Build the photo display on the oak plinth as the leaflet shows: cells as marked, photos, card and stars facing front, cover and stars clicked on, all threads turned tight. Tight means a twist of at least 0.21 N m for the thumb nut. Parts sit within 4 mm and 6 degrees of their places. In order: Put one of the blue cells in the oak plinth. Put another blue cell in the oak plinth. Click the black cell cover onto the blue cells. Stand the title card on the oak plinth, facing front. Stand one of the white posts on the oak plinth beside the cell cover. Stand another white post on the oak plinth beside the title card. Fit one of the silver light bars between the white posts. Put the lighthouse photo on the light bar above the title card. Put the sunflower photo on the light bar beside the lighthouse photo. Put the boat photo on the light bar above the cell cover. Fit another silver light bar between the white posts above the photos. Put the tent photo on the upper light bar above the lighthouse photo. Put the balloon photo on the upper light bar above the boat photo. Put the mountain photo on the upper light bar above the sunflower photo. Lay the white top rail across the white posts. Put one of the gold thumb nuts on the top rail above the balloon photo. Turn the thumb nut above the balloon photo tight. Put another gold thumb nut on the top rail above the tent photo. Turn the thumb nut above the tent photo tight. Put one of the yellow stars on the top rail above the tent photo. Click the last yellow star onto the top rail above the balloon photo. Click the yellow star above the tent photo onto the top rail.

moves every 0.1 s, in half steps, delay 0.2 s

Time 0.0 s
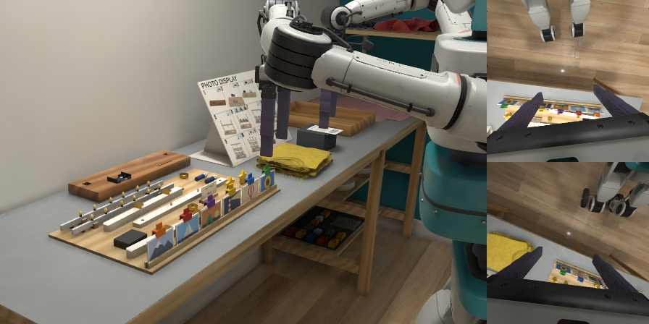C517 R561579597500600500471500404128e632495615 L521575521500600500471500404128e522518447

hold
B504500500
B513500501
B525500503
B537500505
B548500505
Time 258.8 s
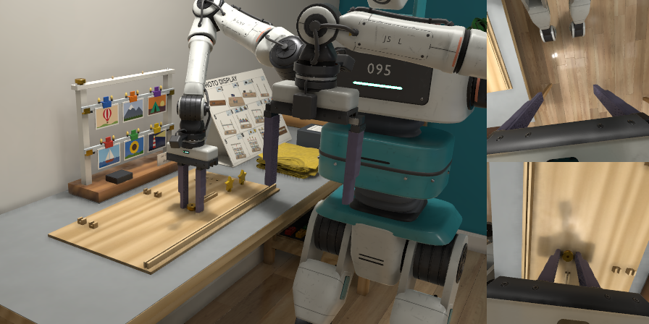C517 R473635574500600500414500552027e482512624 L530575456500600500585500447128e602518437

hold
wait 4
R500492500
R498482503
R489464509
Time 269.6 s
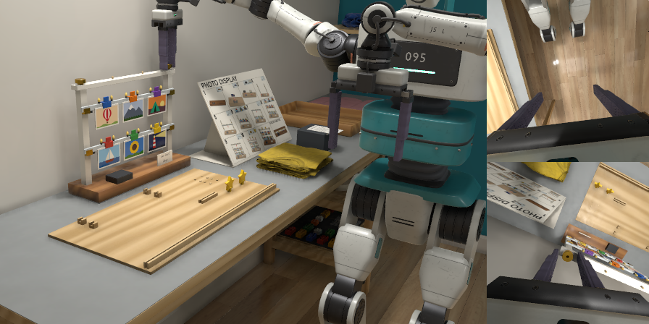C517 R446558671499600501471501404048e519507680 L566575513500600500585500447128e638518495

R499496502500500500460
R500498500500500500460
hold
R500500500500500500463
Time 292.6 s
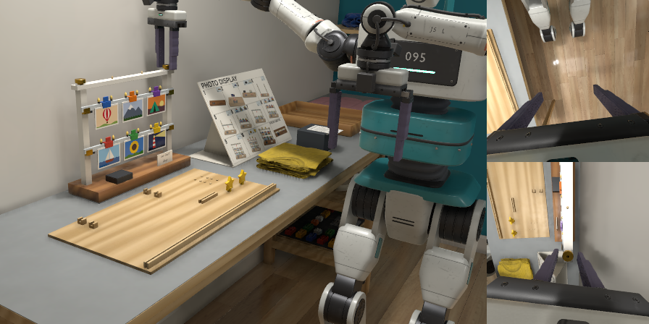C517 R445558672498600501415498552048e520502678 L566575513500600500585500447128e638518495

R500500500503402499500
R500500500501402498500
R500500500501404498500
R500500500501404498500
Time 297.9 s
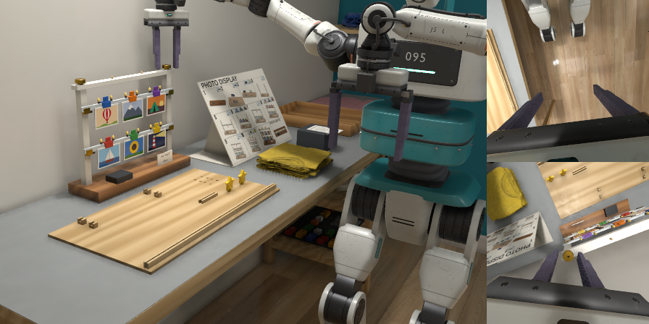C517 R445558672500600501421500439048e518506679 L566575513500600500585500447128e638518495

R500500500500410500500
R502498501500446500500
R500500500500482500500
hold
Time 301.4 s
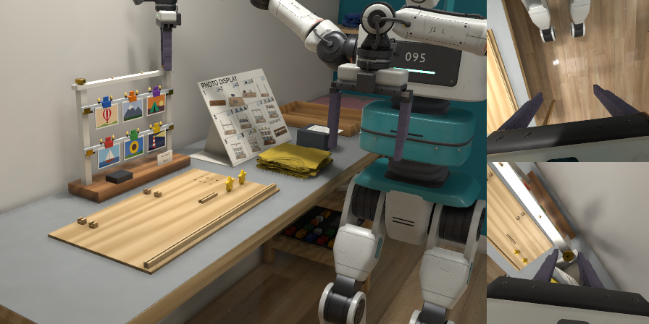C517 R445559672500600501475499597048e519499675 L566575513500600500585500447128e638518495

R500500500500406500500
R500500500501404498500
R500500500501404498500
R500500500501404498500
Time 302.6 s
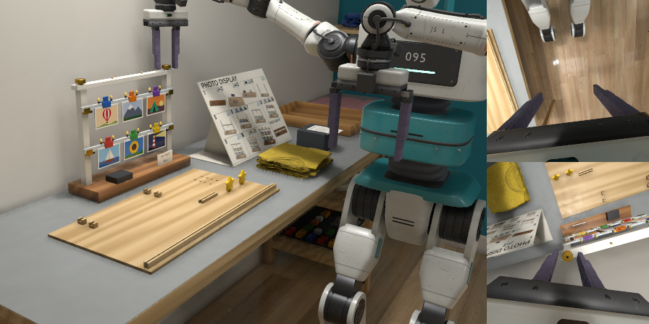C517 R445558672500600501427500432048e518507679 L566575513500600500585500447128e638518495

R500500500500444500500
hold
R500500500500498500500
hold
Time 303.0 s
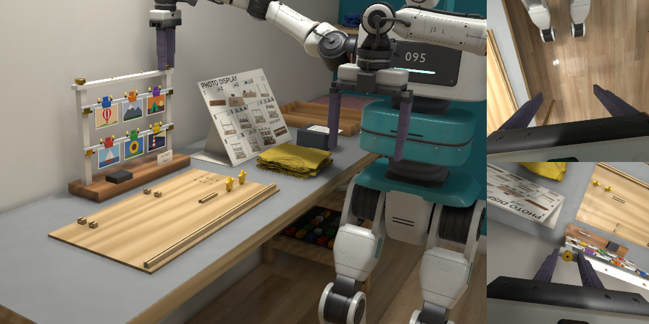C517 R445558672499600501470501405048e518508679 L566575513500600500585500447128e638518495

hold
R499500502
R497498501500500500460
R497498501500500500460
R500500500500500500460
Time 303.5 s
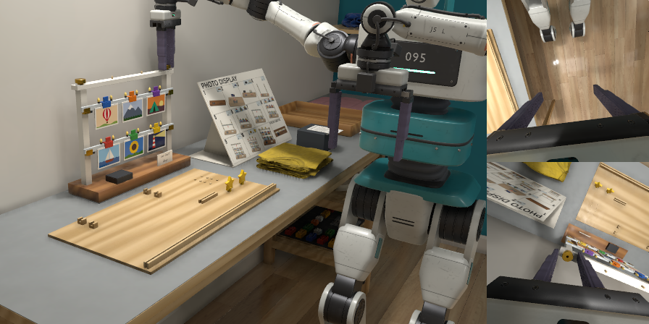C517 R445558672499600501471501404048e518508679 L566575513500600500585500447128e638518495

hold
hold
R500500500500500500473
hold
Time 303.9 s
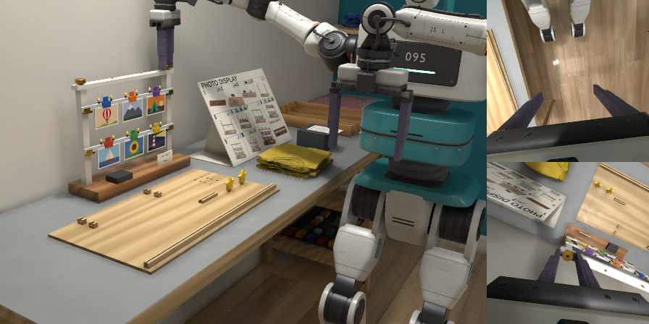C517 R444558672499600501471501404027e518508679 L566575513500600500585500447128e638518495

hold
R500502500500506500500
R500502500500542500500
R500502500500578500500
R499502502500594500500
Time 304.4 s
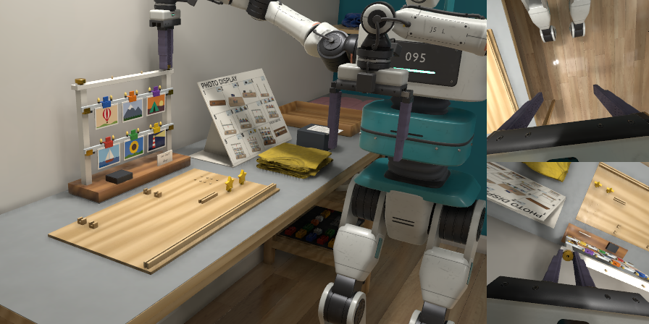C517 R444558672499600501465501406027e518507679 L566575513500600500585500447128e638518495

R499502502500596500500
R500502500499596502500
R500502500501598503500
R498502499499598502500
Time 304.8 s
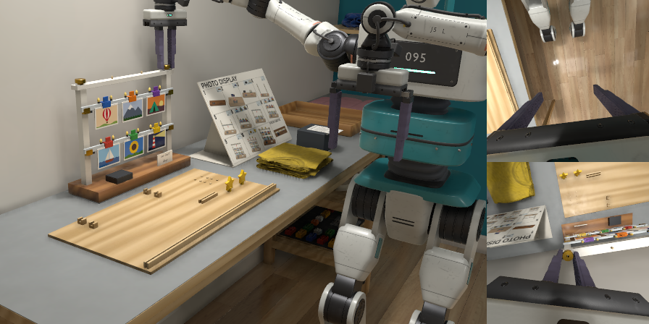C517 R444558672500600501413500451027e518505678 L566575513500600500585500447128e638518495

R497502501499596502500e501496498
R497502501499596502500
R499502502501596503500
R500502500501598503500
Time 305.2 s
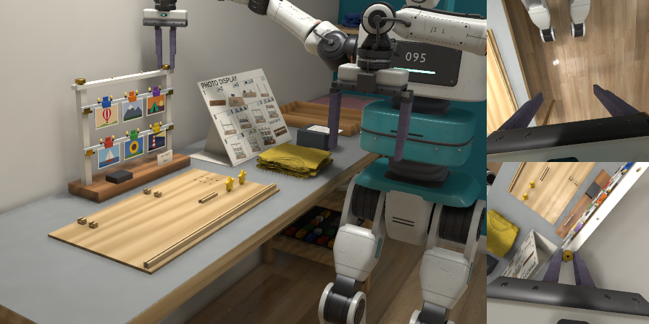C517 R444558672500600501403500523027e518503677 L566575513500600500585500447128e638518495

R500502500502598501500
R497502501500596500500
R497502501499590502521
R499502502501556503500
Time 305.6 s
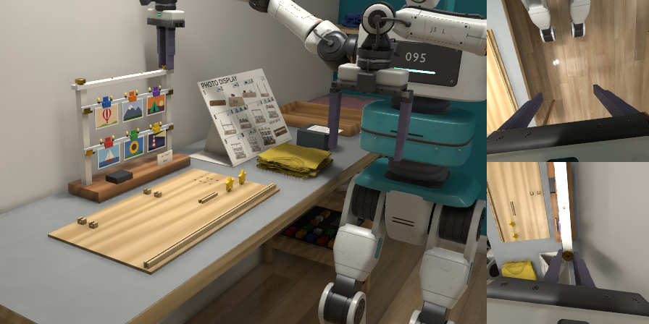C517 R445558672500600501437499578027e519501676 L566575513500600500585500447128e638518495

R500502500
R500502500500502500500
hold
R500498500
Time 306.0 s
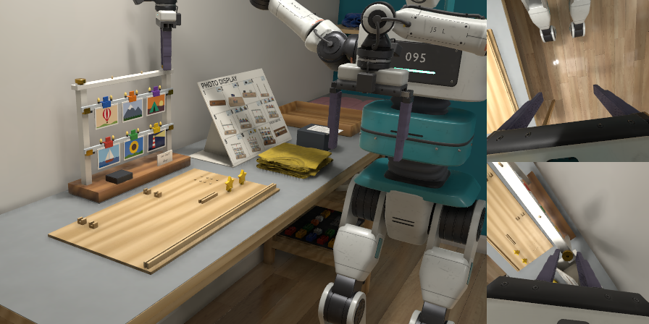C517 R444559672500600501475499597048e519499675 L566575513500600500585500447128e638518495

R498498499500492500500
R500500500500458500500
R500502500501422498500
R500500500501406498500
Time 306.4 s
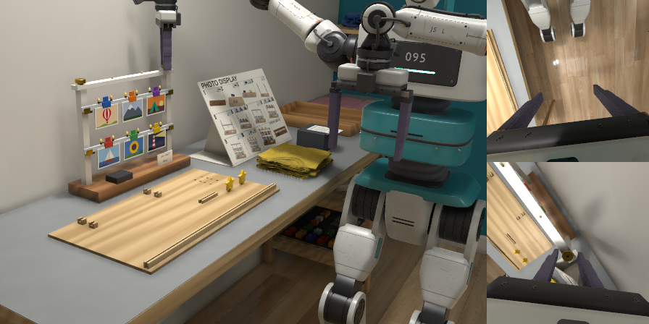C517 R444558672500600501473499596048e519499675 L566575513500600500585500447128e638518495

R500500500500404500500
R500500500500404500500
R500500500501404498500
R500500500501404498500
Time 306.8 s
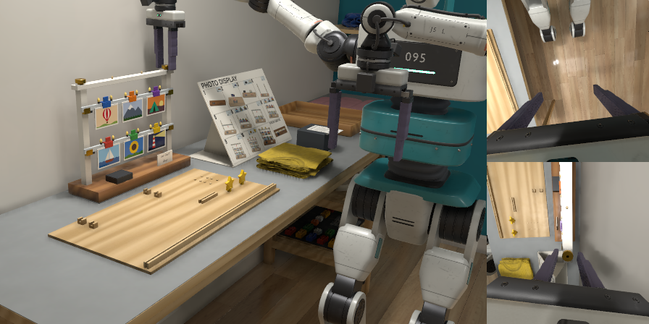C517 R444559672500600501420499560048e519502677 L566575513500600500585500447128e638518495

R500500500501404498500
R500500500501404498500
R500500500499402497500
R500500500498402499500
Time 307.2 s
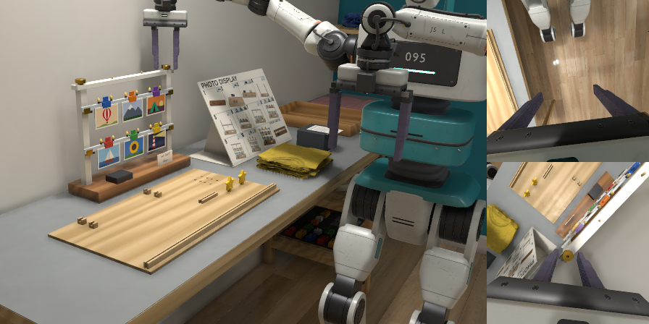C517 R444559672500600501402500481048e518505678 L566575513500600500585500447128e638518495

R500500500500404500500
R502500501501404498500
R500500500501410498500
R498502499500444500500
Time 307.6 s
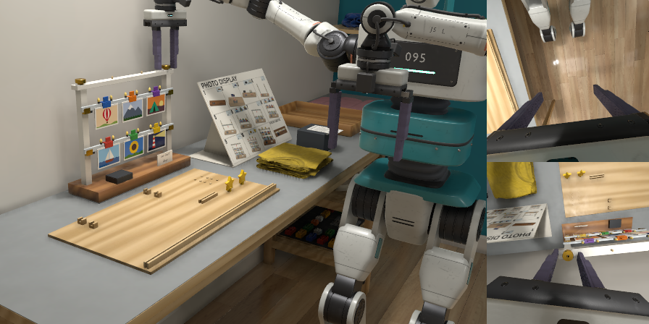C517 R444559672500600501441500419048e518507679 L566575513500600500585500447128e638518495

R500500500
hold
hold
hold
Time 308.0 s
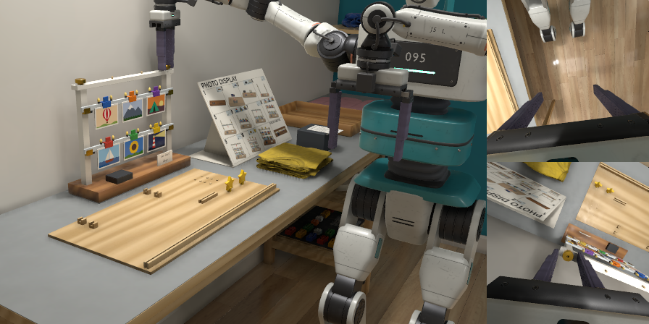C517 R444559672500600501471500404048e518508679 L566575513500600500585500447128e638518495

R500498500500500500460
R500498500500500500460
R500500500500500500460
hold
R500500500500500500471
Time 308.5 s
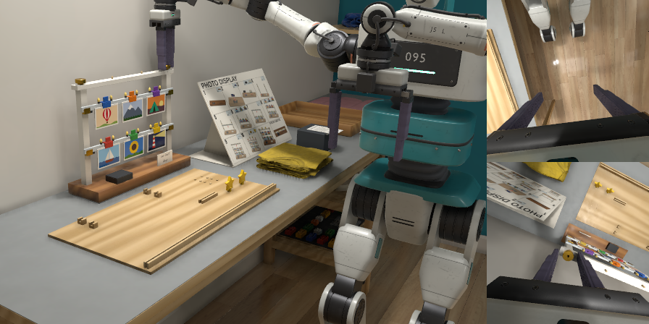C517 R444558672500600501471501404048e517508679 L566575513500600500585500447128e638518495

hold
hold
R500502500
R500504500500506500500
R500504500500540500500
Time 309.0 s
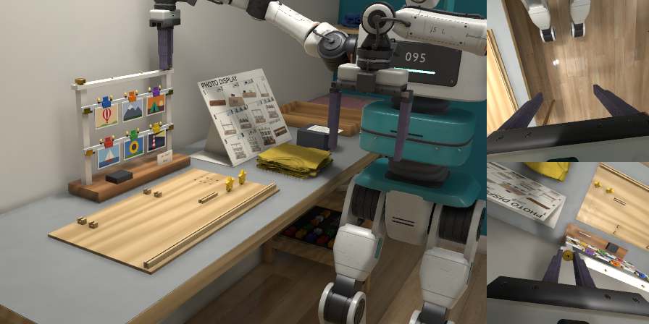C517 R444558672500600501471501404027e517508679 L566575513500600500585500447128e638518495

R498504499500578500500
R498504499500596500500
R499504502500598500500
R499504502499598502500
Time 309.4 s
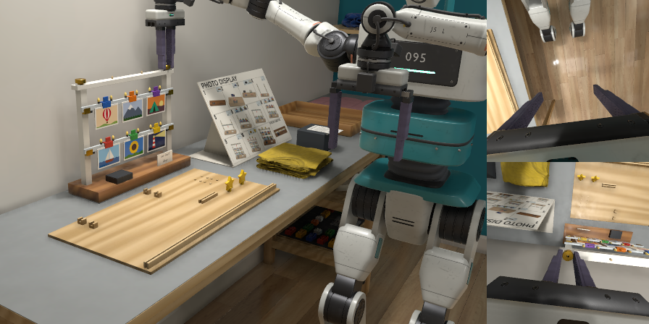C517 R444558672500600501429501429027e518506678 L566575513500600500585500447128e638518495

R500504500499598502500e503496502
R500504500499598502500
R498504499500598500500
R497504501500598500500
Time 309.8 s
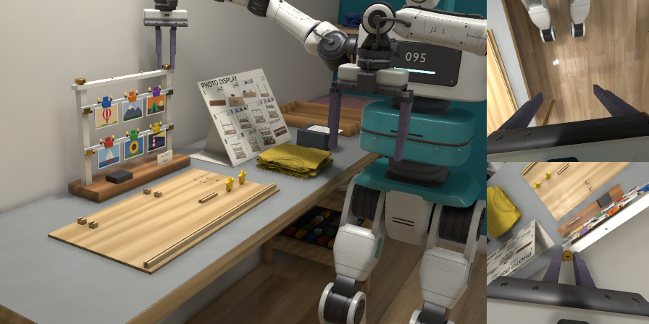C517 R445558672500600501401500486027e518505678 L566575513500600500585500447128e638518495

R497504501501598503500
R499504502501598503500
R500502500501598503500
R498502499500598500500
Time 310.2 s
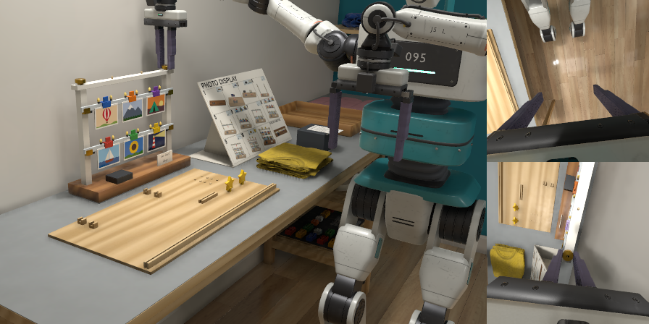C517 R444558672500600501423499564027e519502676 L566575513500600500585500447128e638518495

R497502501500592500521
R499502502502556501500
R500502500502518501500
hold
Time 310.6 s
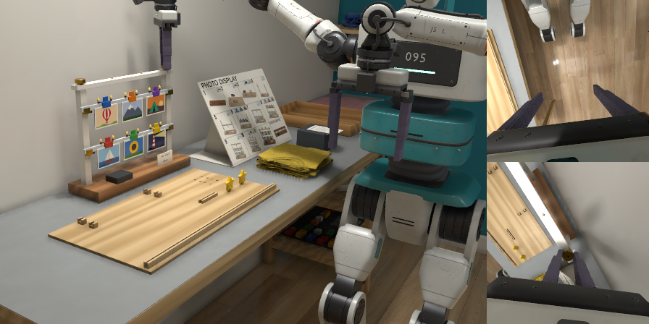C517 R444558672500600501472499596027e519500675 L566575513500600500585500447128e638518495

R499502502500500500500
hold
R500500500500492500500
R498500499500458500500
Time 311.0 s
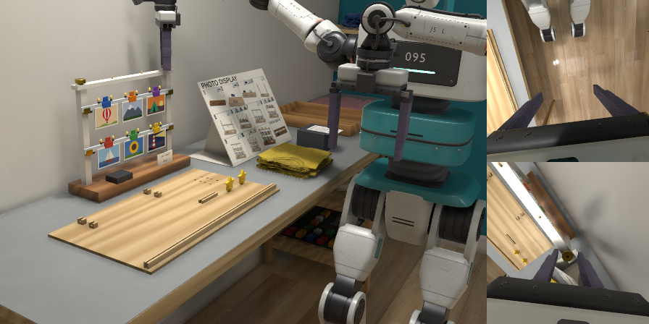C517 R444559672500600501476499597048e519499675 L566575513500600500585500447128e638518495

R498500499500422500500
R500500500500406500500
R502500501500404500500
R500500500501404498500
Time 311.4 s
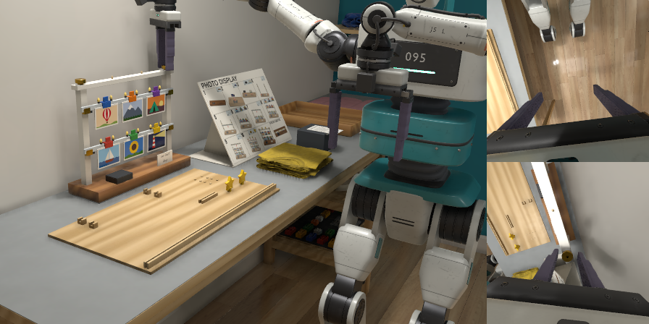C517 R444559672500600501439499579048e519501675 L566575513500600500585500447128e638518495

R500500500501404498500
R500500500501404498500
R500500500501404498500
R500500500499404497500
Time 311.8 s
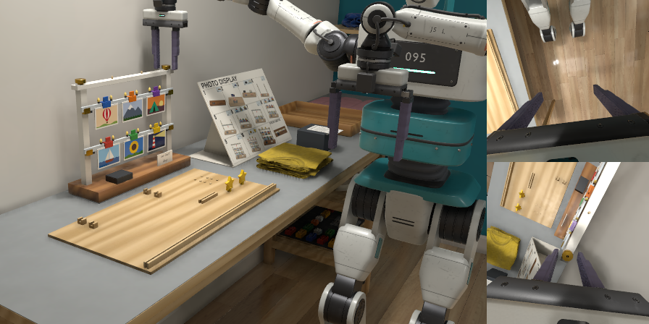C517 R444559672499600501400499509048e518504677 L566575513500600500585500447128e638518495

R500500500499402497500
R500500500500402500500
R500500500500404500500
R503500499501404498500
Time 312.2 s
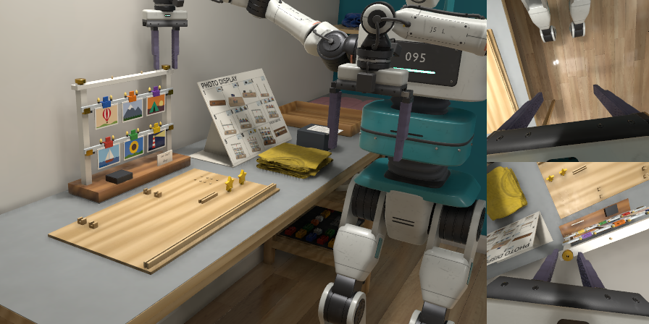C517 R444559672500600501416500446048e518506678 L566575513500600500585500447128e638518495

R500502500501410498500
R500502500500444500500
R500500500
hold
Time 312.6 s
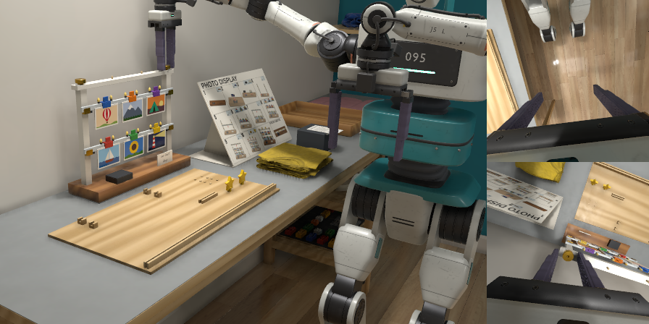C517 R444559672500600501468501405048e517508679 L566575513500600500585500447128e638518495

hold
R498500499500500500500
R498498499500500500460
R500498500500500500460
R500500500500500500460
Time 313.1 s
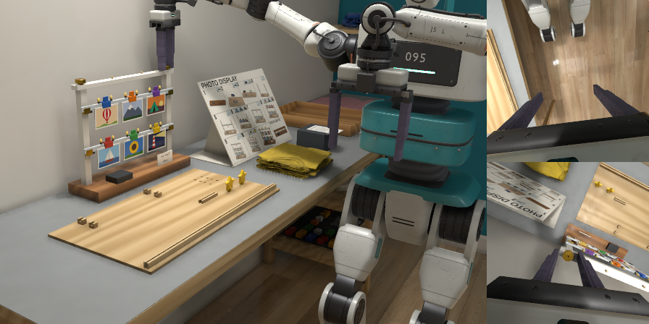C517 R444559672499600501471501404048e517508679 L566575513500600500585500447128e638518495

R500500500
R500500500500500500466
hold
hold
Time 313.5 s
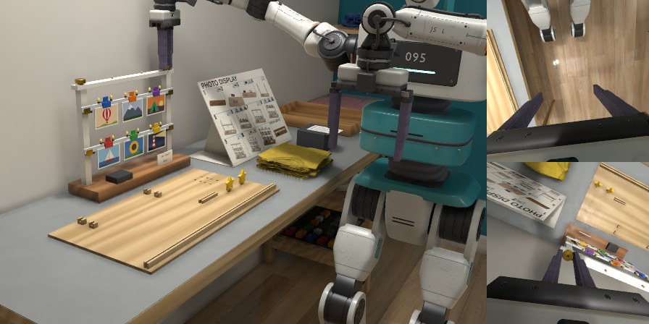C517 R444558672500600501471501404027e517508679 L566575513500600500585500447128e638518495

hold
R500502500500506500500
R500502500500542500500
R500502500500578500500
R500502500500594500500
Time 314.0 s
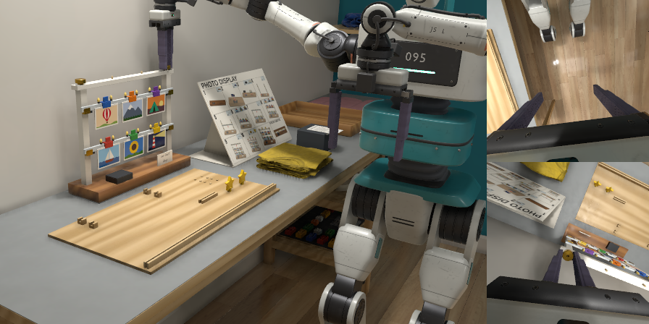C517 R444558672499600501465501406027e517508679 L566575513500600500585500447128e638518495

R500502500500596500500e498500499
R500502500499596502500
R498502499499596502500
R498502499499598502500
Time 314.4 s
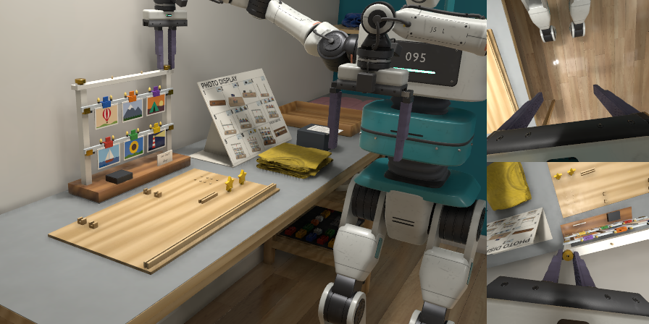C517 R444559672500600501413500451027e517507678 L566575513500600500585500447128e638518495

R498502499499598502500
R497502501499596502500
R497502501501596503500
R498502499501598503500
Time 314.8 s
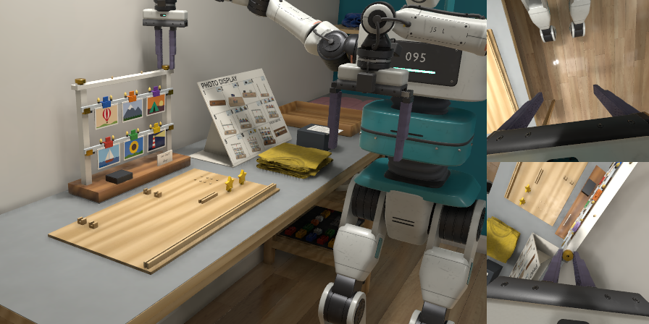C517 R445559672500600501403500524027e518505677 L566575513500600500585500447128e638518495

R498502499501598503500
R497502501499596502500
R497502501499590502521
R499502502500558500500
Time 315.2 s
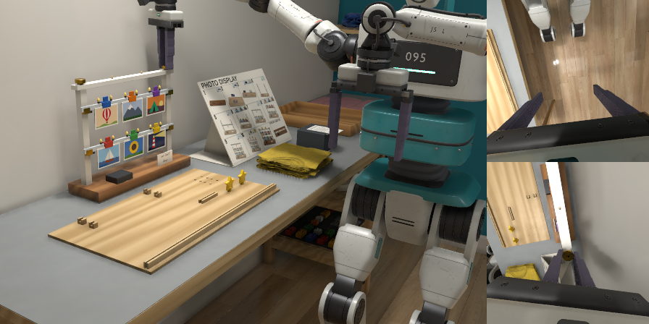C517 R444559672500600501444499583027e519502676 L566575513500600500585500447128e638518495

R500500500500522500500
hold
hold
hold
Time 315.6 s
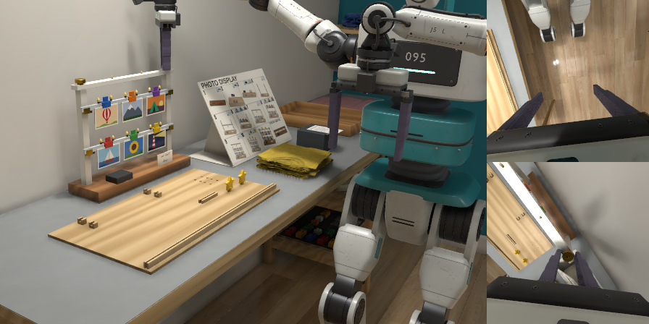C517 R444559672500600500475499597045e519500675 L566575513500600500585500447128e638518495

R500500500500492500500
R500500500501458498500
R500500500501422498500
R500500500500406500500
